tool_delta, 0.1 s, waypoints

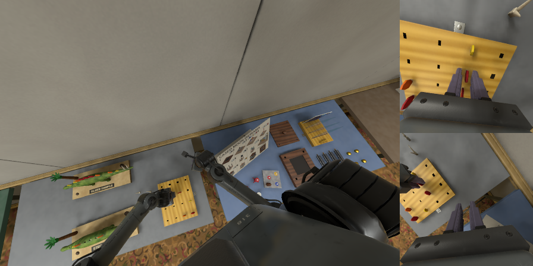R -36 806 117, -29 96 5, 19 0 98, 18. L -191 966 -67, 0 100 0, -29 0 96, 23. Base. Camera 995, 0 93 36, 100 0 0

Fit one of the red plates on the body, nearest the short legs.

R500500500499500500500 L500500499500500500478 B500500500
